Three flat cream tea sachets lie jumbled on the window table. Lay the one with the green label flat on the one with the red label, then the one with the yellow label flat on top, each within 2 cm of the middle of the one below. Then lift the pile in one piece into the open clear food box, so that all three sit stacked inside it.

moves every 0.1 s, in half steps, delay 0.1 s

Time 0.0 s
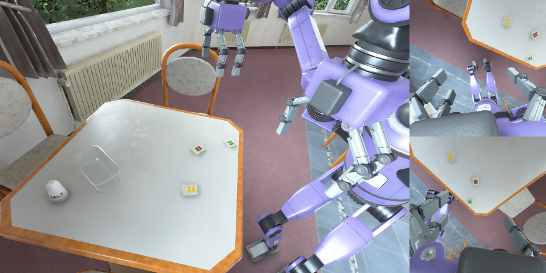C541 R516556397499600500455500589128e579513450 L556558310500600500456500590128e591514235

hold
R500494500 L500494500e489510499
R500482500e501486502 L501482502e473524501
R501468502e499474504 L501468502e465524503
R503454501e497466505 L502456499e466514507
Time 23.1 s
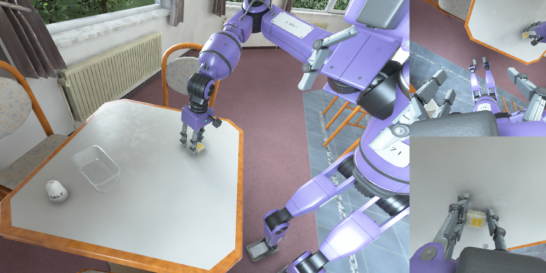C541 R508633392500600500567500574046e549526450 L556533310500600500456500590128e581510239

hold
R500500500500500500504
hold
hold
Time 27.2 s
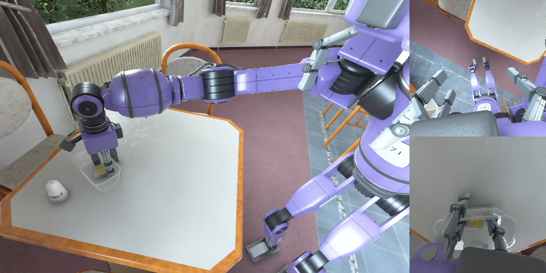C541 R438631354500600500556500417044e518562380 L556533310500600500456500590128e581510239

hold
hold
hold
hold
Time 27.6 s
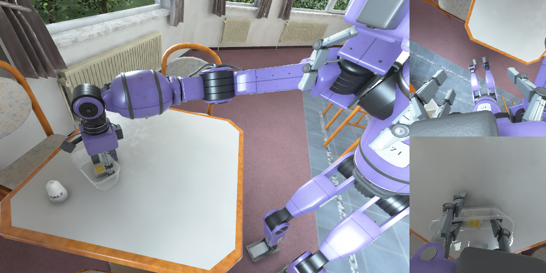C541 R438632353499600500556501417062e518563380 L556533310500600500456500590128e581510239

hold
R500488500
R500472500
R500448500
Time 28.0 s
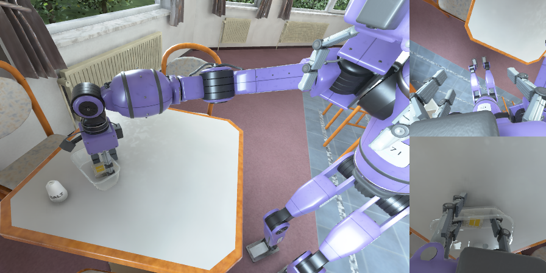C541 R438630354499600500556501417062e518563380 L556533310500600500456500590128e581510239

R502432499
R508430499499500498500e500490519
R517436501e504516513
R516444505e508526506
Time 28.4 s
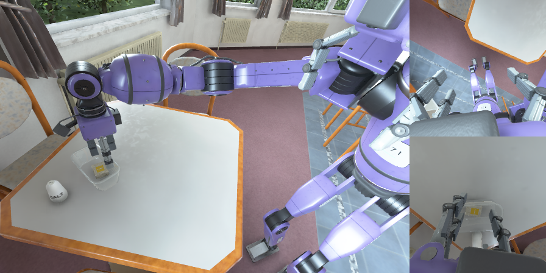C541 R440616353500600500556500417062e518560385 L556533310500600500456500590128e581510239

R510468505e509528489
Re508526474
Re506524466
Re508522466
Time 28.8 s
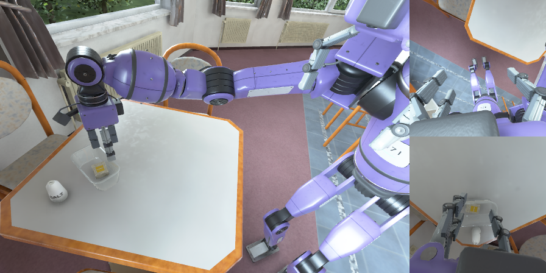C541 R441610354500600500556500417062e519566383 L556533310500600500456500590128e581510239

Re509520463
R502502499e509518463
Re508514461
Re508512461
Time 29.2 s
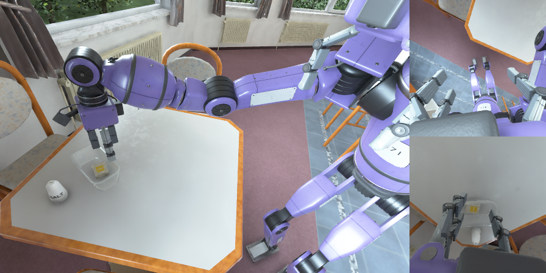C541 R442610354500600500556500417062e521570376 L556533310500600500456500590128e581510239

Re508506461
Re508504460
R501500497e508500460
R501502497e508498460
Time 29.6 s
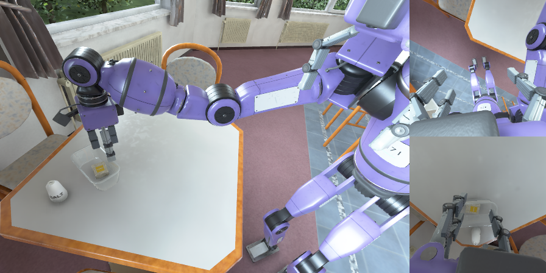C541 R441610354500600500555500417062e522571367 L556533310500600500456500590128e581510239

Re506494460
Re506492460
R499500498501498502500e506488460
Re504486463
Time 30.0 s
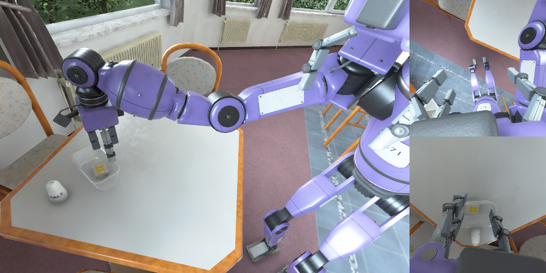C541 R442610354500600499556499417062e523570359 L556533310500600500456500590128e581510239

Re504482463
Re503478463
Re503472463
R499498498e502470468
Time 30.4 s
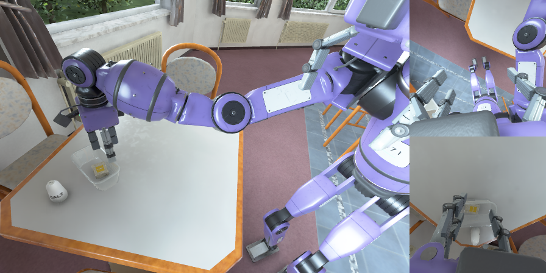C541 R441610354500600499556500417062e524567351 L556533310500600500456500590128e581510239

R499498498e502466468
Re501464470
Re502464474
Re499462479
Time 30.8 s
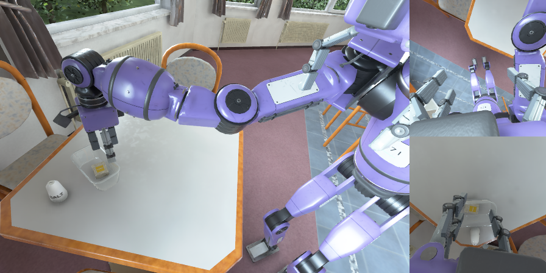C541 R442610354500600499556500417062e525560344 L556533310500600500456500590128e581510239

R508494499502500499538e506466473
R540482506e527488442
R571470512e551506418
R591470514
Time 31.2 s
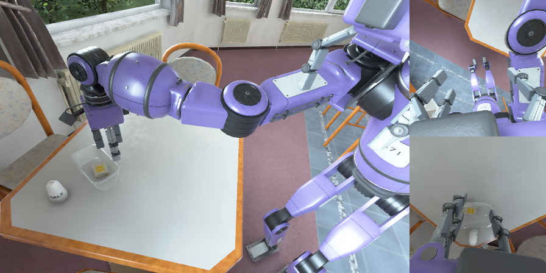C541 R447608355500600500556500417062e528554336 L556533310500600500456500590128e581510239

R594478517
R578490514
R556494511
R529496505
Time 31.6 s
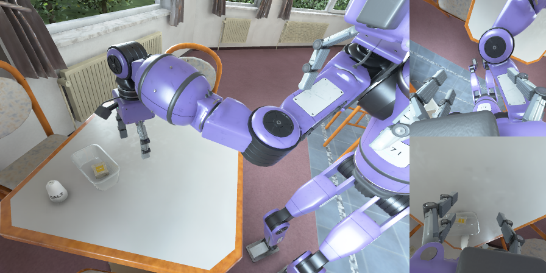C541 R466604358499600500556500417100e539557321 L556533310500600500456500590128e581510239

hold
R500500500
hold
hold
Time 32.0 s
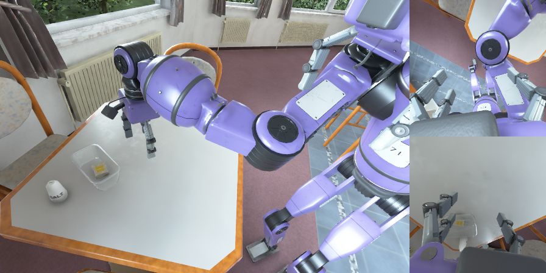C541 R468604358500600500556500417100e541558319 L556533310500600500456500590128e581510239

hold
hold
hold
hold
